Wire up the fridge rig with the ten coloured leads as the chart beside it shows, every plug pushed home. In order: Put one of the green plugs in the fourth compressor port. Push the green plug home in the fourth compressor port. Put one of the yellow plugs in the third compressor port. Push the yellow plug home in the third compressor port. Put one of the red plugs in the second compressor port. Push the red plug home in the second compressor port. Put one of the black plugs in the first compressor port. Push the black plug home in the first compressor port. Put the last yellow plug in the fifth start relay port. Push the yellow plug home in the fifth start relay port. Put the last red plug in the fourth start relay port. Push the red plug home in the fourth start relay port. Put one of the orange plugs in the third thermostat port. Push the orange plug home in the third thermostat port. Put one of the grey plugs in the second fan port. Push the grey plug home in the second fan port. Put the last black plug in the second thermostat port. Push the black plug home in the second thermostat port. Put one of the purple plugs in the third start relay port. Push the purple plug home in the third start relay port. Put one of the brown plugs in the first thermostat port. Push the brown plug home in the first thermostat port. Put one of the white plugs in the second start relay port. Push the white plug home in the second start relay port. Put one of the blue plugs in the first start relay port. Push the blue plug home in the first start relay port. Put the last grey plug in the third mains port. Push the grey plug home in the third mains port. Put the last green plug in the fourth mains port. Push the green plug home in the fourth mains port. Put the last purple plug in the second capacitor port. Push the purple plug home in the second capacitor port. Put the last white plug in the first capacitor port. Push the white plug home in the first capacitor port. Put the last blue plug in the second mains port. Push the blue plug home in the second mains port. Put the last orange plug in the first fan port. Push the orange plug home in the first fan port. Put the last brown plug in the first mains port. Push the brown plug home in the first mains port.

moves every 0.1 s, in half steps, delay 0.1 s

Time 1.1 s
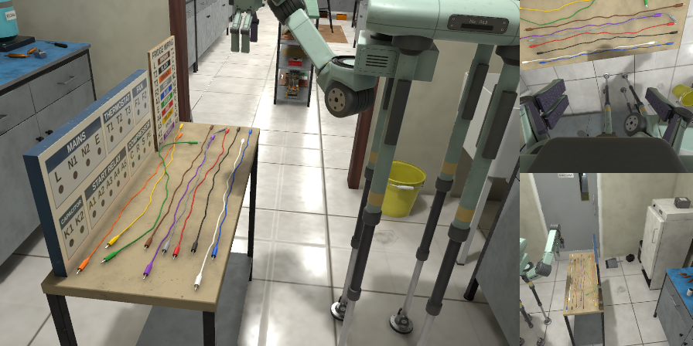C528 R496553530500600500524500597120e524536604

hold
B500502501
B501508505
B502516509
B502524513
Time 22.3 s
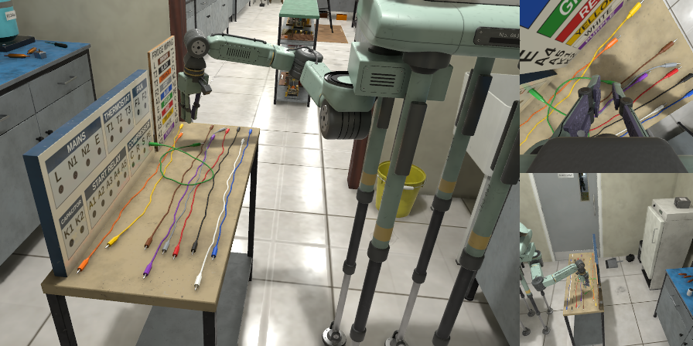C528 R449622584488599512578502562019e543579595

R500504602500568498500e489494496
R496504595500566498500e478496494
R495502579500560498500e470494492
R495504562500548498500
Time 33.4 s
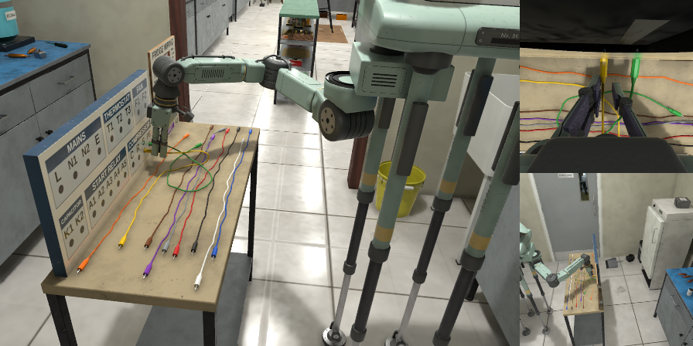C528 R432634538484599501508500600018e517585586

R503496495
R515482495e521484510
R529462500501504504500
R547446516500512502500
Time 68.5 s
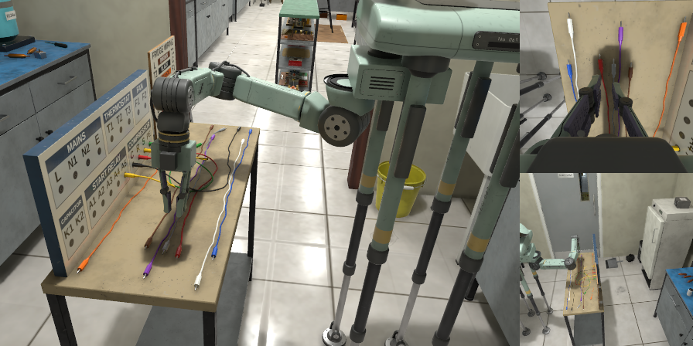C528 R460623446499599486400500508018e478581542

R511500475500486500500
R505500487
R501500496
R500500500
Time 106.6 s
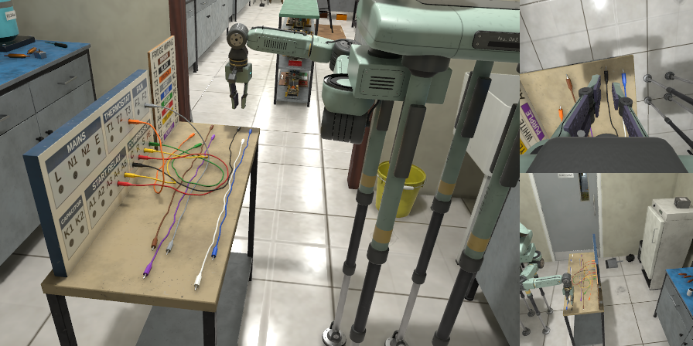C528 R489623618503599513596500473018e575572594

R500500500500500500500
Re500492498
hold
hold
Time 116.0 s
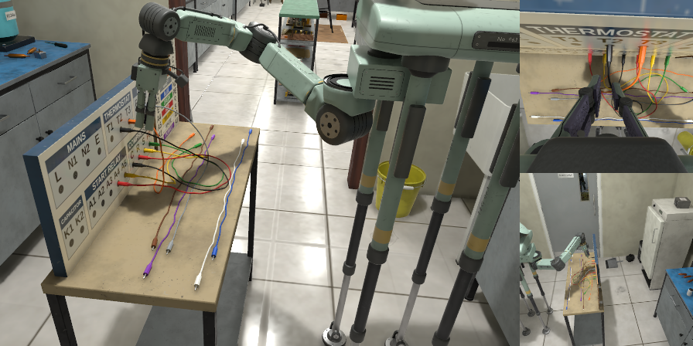C528 R436593499479598501506500600018e502558567

R550488399502456498500
R534502384502448498500e453500445
R521504381502442498500e448500431
R512504377502440498500e444504420
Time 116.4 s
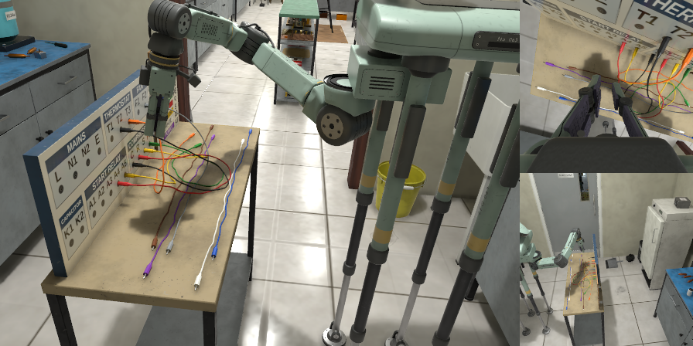C528 R444590477481598496472499596018e496557560

R504508378502440498500e444512414
R503524381502440498500e448520413
R503540391502442498500e454530420
R504562397500440498500e457542425
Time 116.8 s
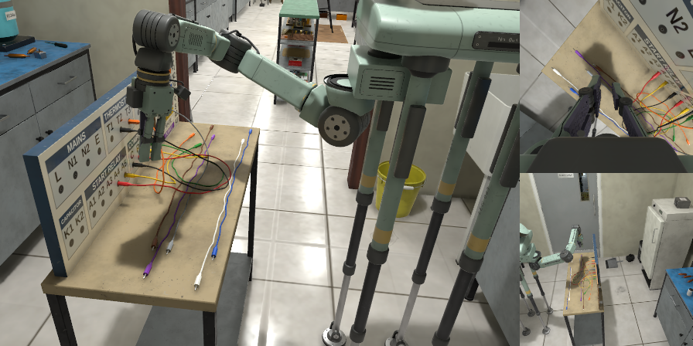C528 R445594451487599490432498573018e484559541

R507580408500442498500e464552436
R506586425500442498500e470556447
R507584439500444498500e476554456
R506574454500450500500
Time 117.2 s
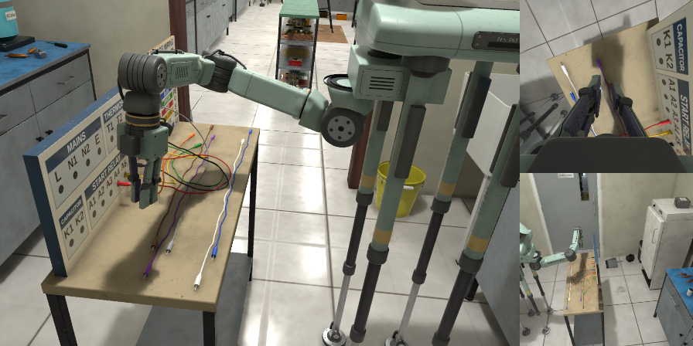C528 R446611432494599487407500537018e475569526

R504558464500460500500
R503542475500474500500
R502528483500486500500
R503512493
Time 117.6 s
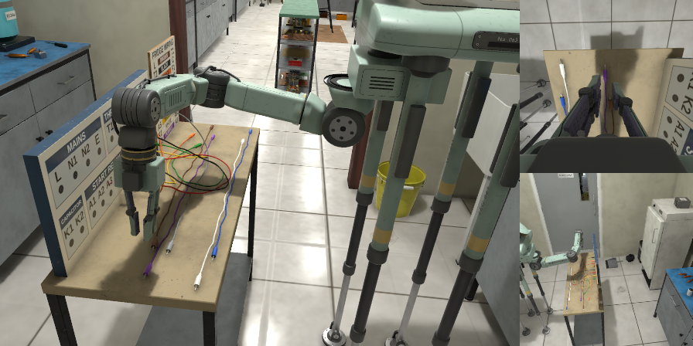C528 R447622425498599486401500512018e472578519

hold
R500500500
hold
R500504502
R500518510
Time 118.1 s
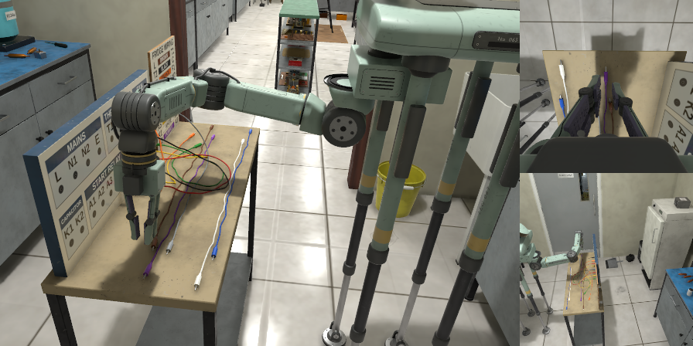C528 R447623424498599486401500510018e472579519

R501538516e500516520
R501558516e501522522
R501568514
R502566510
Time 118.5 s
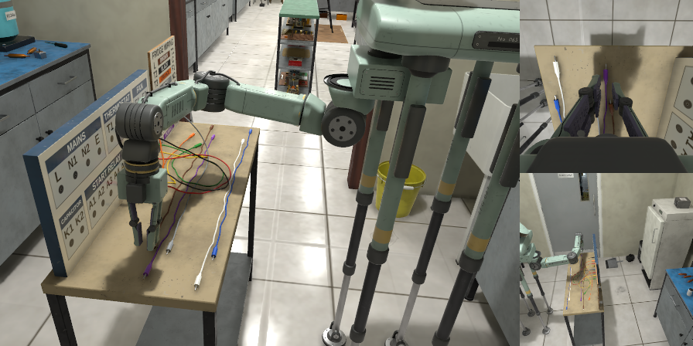C528 R448631427498599486401500510018e472582522

R501556504
R500540500
R500528500
R500516500
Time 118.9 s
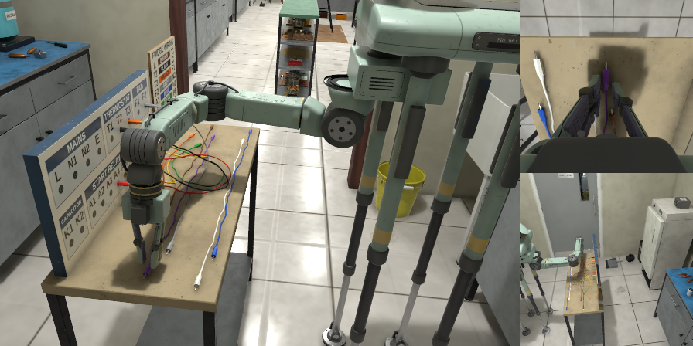C528 R448643428499599486401500510018e472589524

R500508500
hold
R500502500500500500482
hold
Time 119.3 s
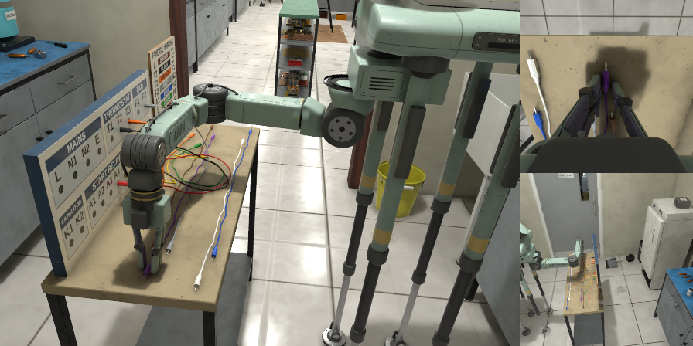C528 R448646428498599486401500510018e472590524

hold
hold
hold
hold
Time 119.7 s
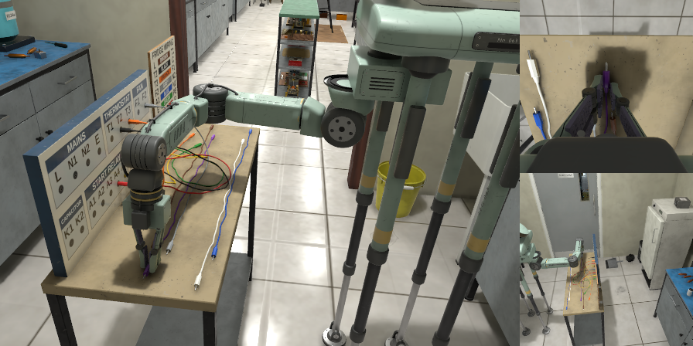C528 R448646428499599486401500510010e472590524

hold
hold
R500480500e500486498
R500458502500504500500e502472500
R498434511500518500500e503462505
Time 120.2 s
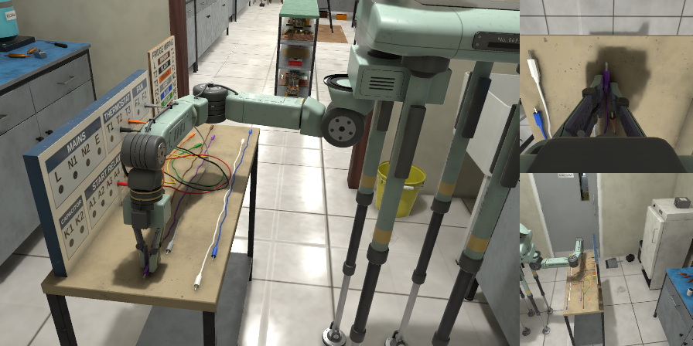C528 R448644428499599486401500510010e472589524

R494418522500534500500e508454519
R492406539498548500500e513442532
R492406557500558500500
R487408572500564500500
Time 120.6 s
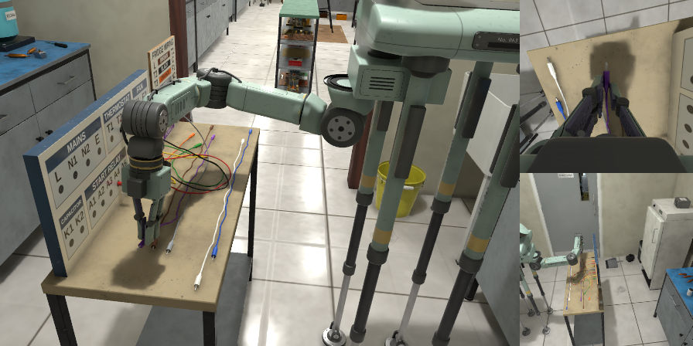C528 R447627433495599486406499534010e474579528

R485418581500568502500
R483454590498568502500e532462565
R482492598498568500500e537476574
R481534600500568500500e535500574
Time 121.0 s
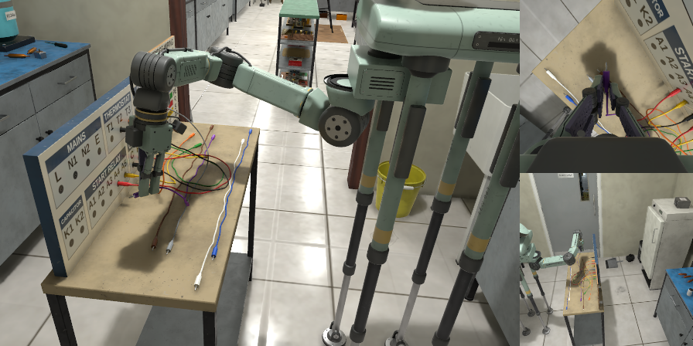C528 R444610451487599490434499575010e480569541

R478560597500570500500e531514567
R471576576498566500500e520522545
R463578557500564500500e510522527
R454564533500554502500
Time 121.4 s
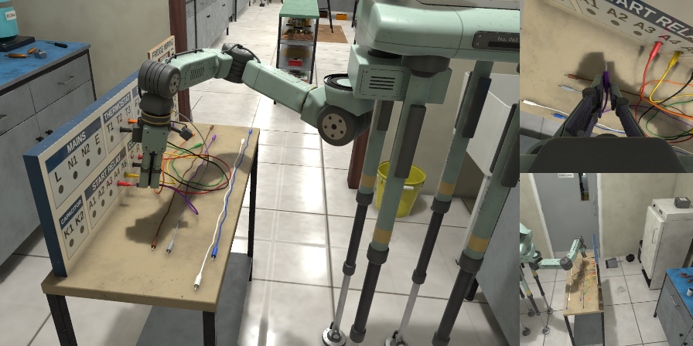C528 R440622471483599497480500598010e487571555

R448544515500542502500
R452522504500522502500
R464506502500506502500
R474500502
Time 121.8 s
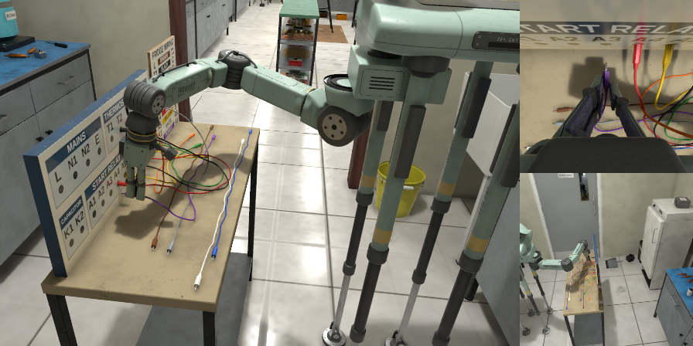C528 R430632476483598502511500599010e485575553

R482500500
R485500499
R488500501
R490500502
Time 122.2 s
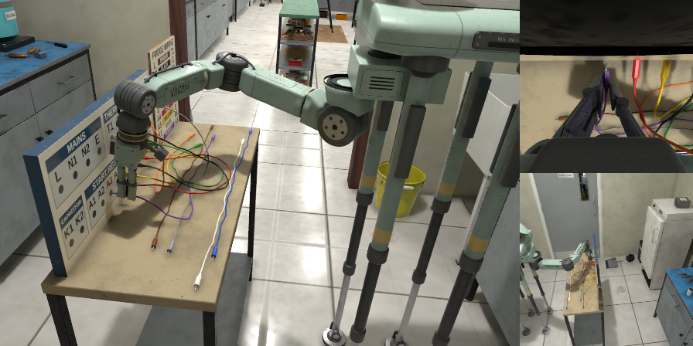C528 R425632476482598502511500599010e484576551

R490500502e500496498
Re500496498
hold
hold
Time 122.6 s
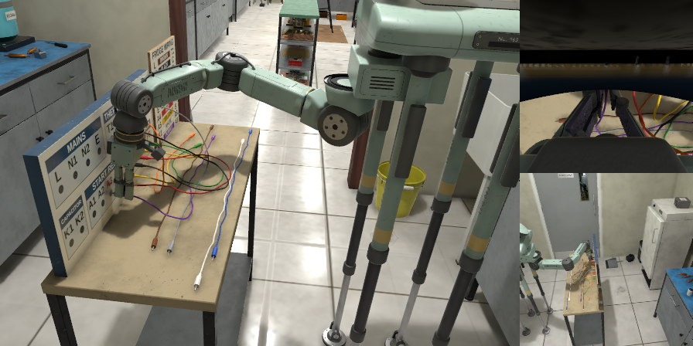C528 R423632476483598502511500599010e483575551

R496498501
R494498499
R488498501
R484498501
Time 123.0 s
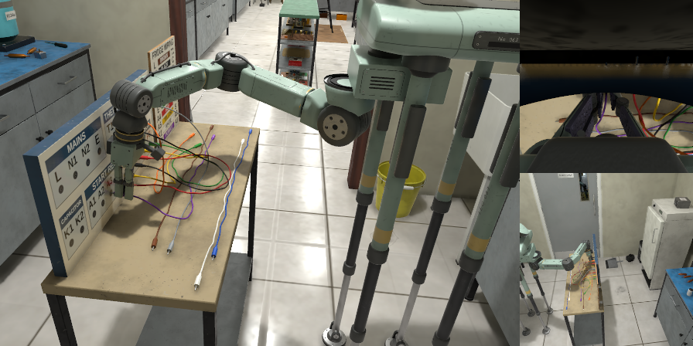C528 R423632476483598502511500599010e483576551

R484498503499500504500
R482498504499502506500
R488498503
R494498501500502502510
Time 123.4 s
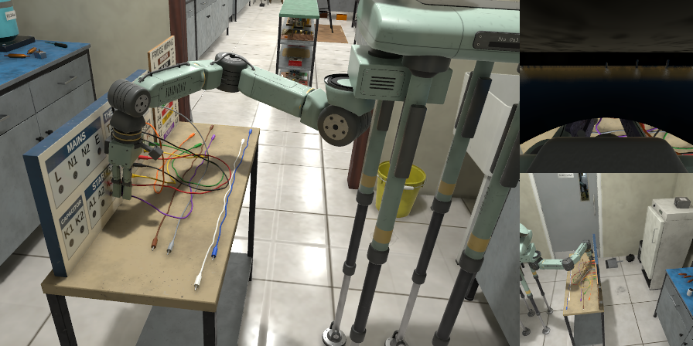C528 R422632476483599502511500599010e483576550

R494498501500500502508
hold
hold
R506500499500500500500
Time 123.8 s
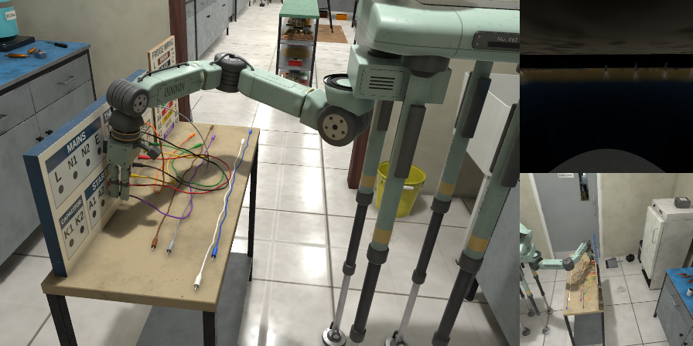C528 R421632477482598502511500599018e483576550

R527506500499500496500e506496509
R543512501498498492500e510498516
R534508505e507502513
R510502508
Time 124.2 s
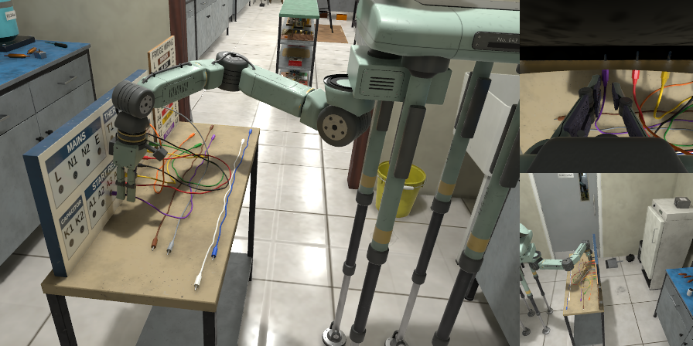C528 R426633476485599501511500599018e484576552

R493502506
R480500504500500502500
R471500506502500508500
R461500510501502514500
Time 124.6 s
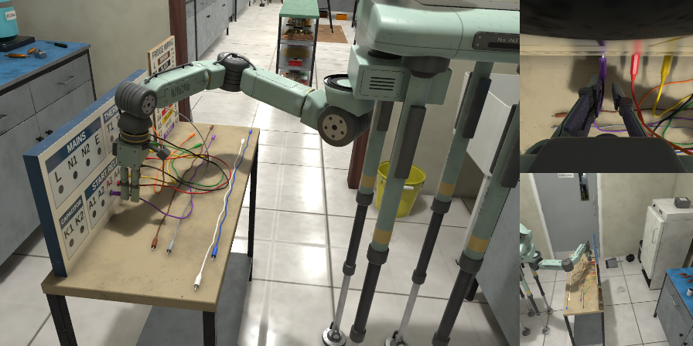C528 R427634477486599501510500600018e484576553

R462500512501502514500
hold
hold
R486500501
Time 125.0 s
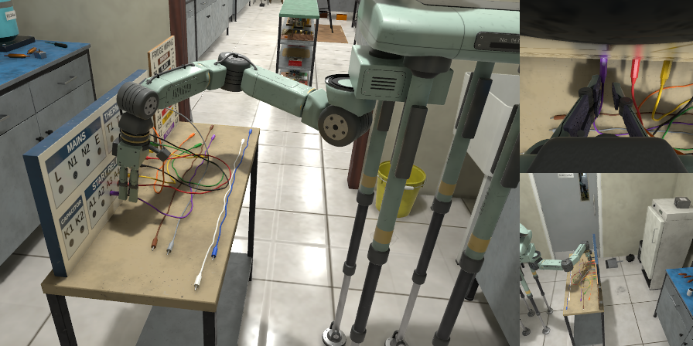C528 R426633477482598501507500600019e485577553

R503498495
R511488494e504482501
R520474496
R524470497
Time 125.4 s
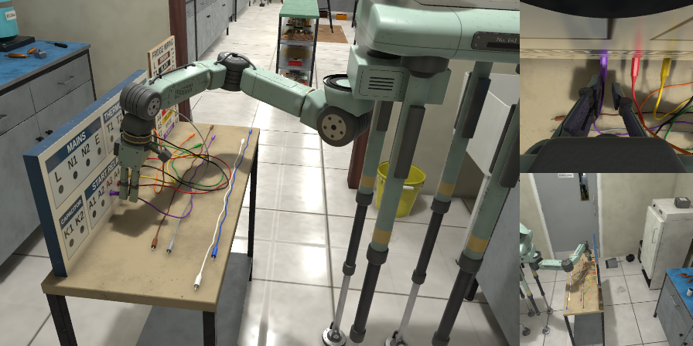C528 R427633477480598502510500600018e485575554

R522472497500498500500
R519472494502486500500
R522474489502470498500
R523476485502456498500e506494507
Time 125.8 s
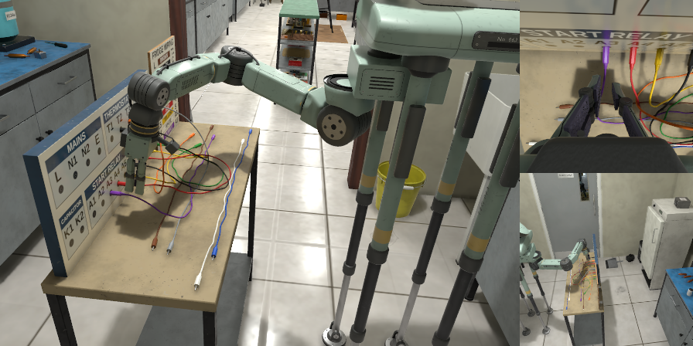C528 R432626476479598502506500600018e487572555

R522482481502446498500e503498503
R521488473502440498500e498508500
R518494469502438498500e492514493
R516498468502438498500e490516490
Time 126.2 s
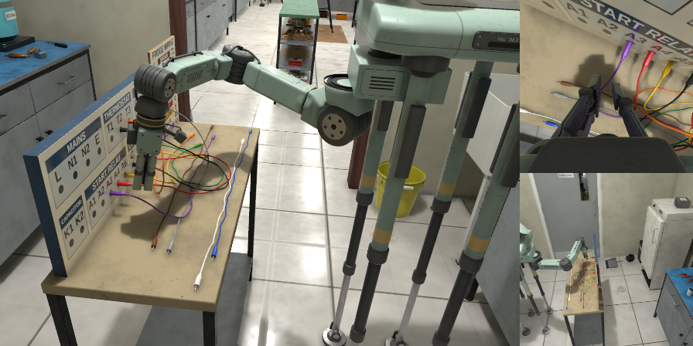C528 R436622471481598495467499594018e487572555

R513500466502436498500e486516485
R513502466502436498500e486514481
R515504466503436497500
R515504466502436500500
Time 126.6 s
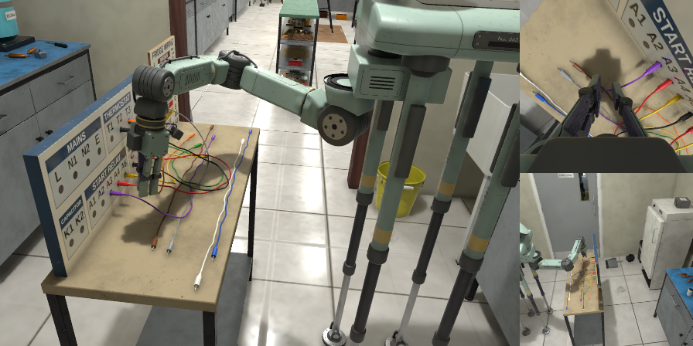C528 R440622464487598488427499569018e484575553

R513504466502438498500
R513504466502438498500e483512471
R513502466502440498500e486508472
R516502468502448500500e485508470
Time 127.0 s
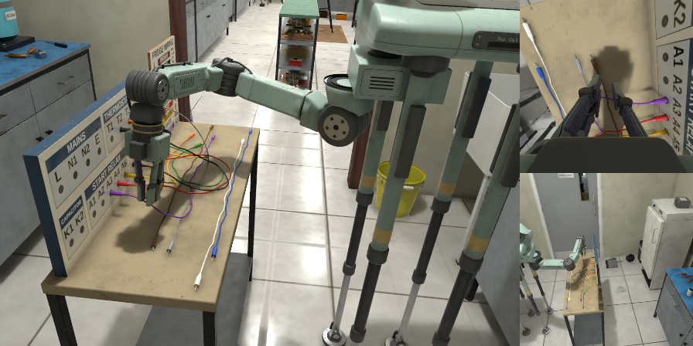C528 R443623456495599486404499527018e480579547

R516504468502458500500e485510468
R512504471502472500500e488506472
R509502477500488500500e494498483
R505500487500496500500
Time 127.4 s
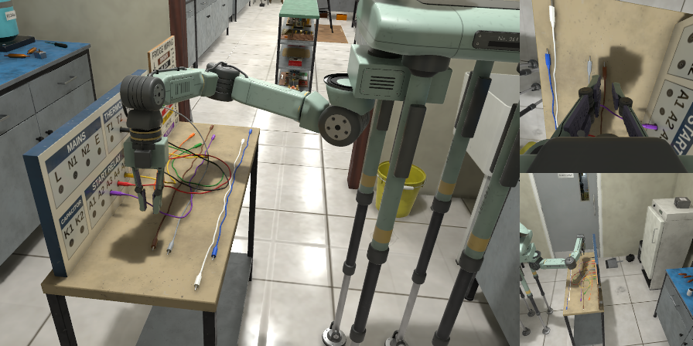C528 R445623449500599486400500495018e477581540

hold
hold
hold
R500520508
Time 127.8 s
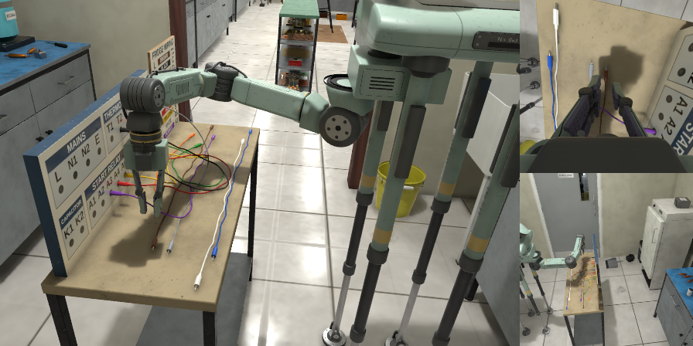C528 R446623448501599487400500493018e477580539

R499540515
R499560516500502500500
R501570512500504500500
R501566506e503530512
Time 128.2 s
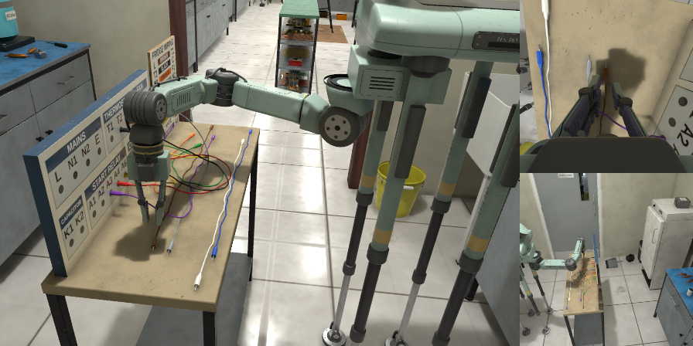C528 R446633450501599487400500494018e477585542

R500554502e501520506
R500540502
R500526500
R498514500
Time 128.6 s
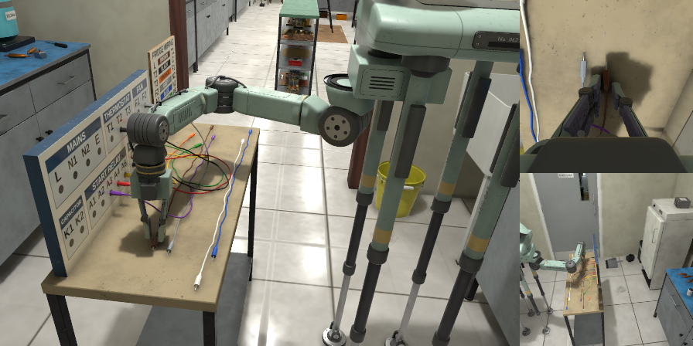C528 R446644451501599487400500495018e478591543

R500508500
R500504500
hold
R500502500500500500482
hold
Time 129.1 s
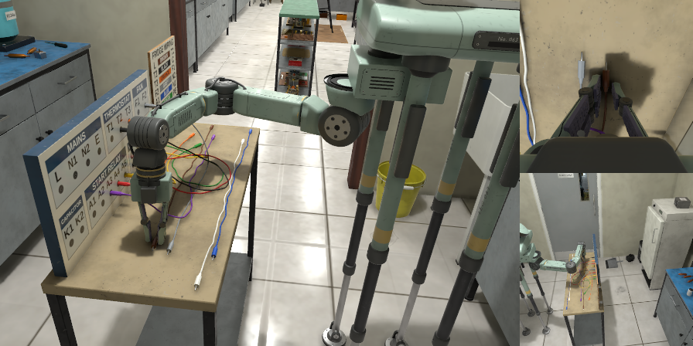C528 R446646451501599487400500495018e478592544

hold
hold
hold
hold
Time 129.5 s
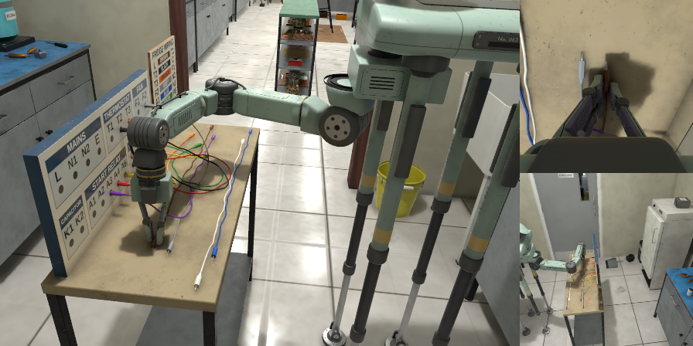C528 R446646451501599487400500495010e478592544

hold
hold
R500482500
R500460500498504500500
R499440506500516500500e503468503
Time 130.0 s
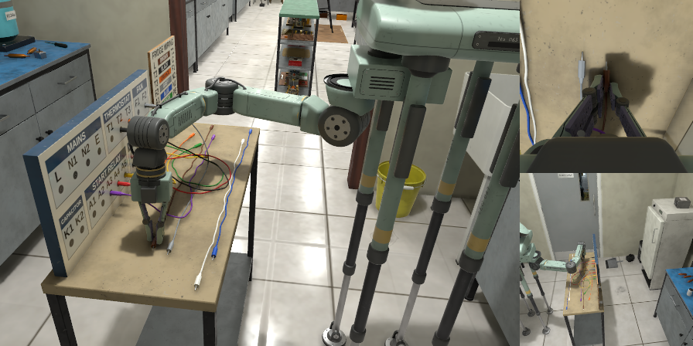C528 R446644451500599486400500495010e478591544

R497430513500528500500e506456507
R497430523500544498500e512452518
R495430534500556498500
R494436540500562500500
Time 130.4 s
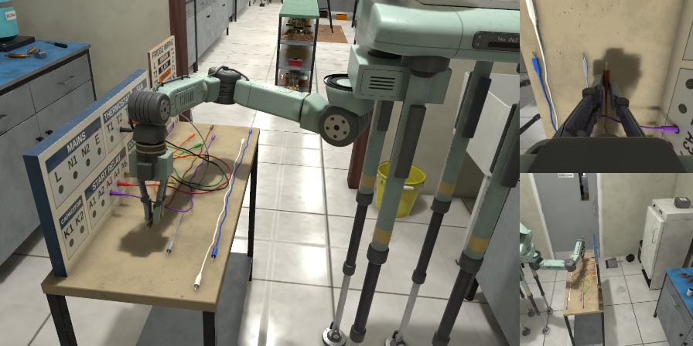C528 R446630454498599486401500516010e479583546

R494440546502564500500
R493444551502566500500e525456529
R493446551500566500500e529452529
R492446555500566500500e531454528
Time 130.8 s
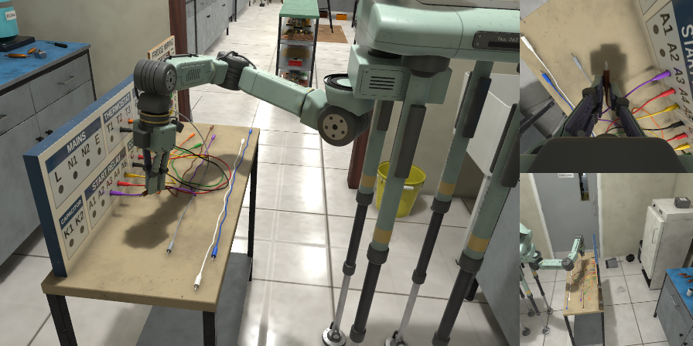C528 R444617464492599489420500560010e484574552

R492448557500566498500e530458526
R492450555500566498500e529458522
R490450557502566500500e531456518
R482458557502562500500e527462512
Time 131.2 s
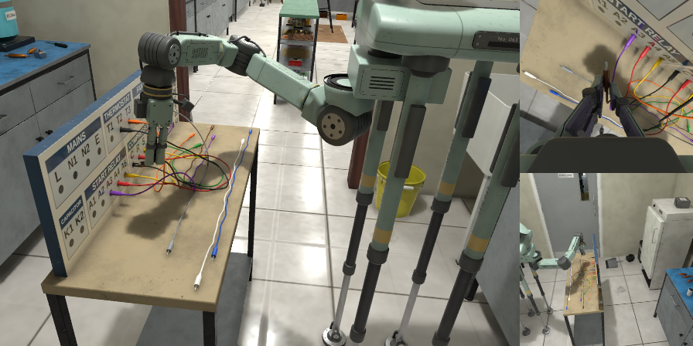C528 R443605476488599494460501591010e491564558

R470468552500560500500e520470506
R454488533500550500500e502482491
R442504517500536500500e487492478
R448508505502518500500
